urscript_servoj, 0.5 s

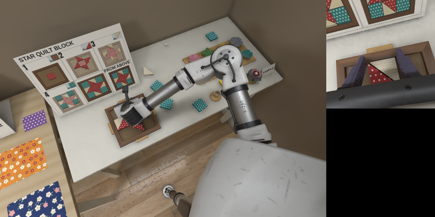R joints -26 103 -113 113 -129 71 107, 435 537 35, 45 45 -77, 72 -70 1, 58. Torso joints 614. Base. Camera 143 273 814, 38 10 -92, 32 -95 3
servoj([-0.4562, 1.7985, -1.9694, 1.9779, -2.2521, 1.2399, 1.8693])
rq_move(120)
set_torso([0.614])
set_base([0.000, 0.000, 0.0000])

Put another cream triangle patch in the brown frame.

servoj([-0.4275, 1.8016, -1.9689, 2.0310, -2.2711, 1.2532, 1.8929])
rq_move(222)
set_base([0.000, 0.000, 0.0001])
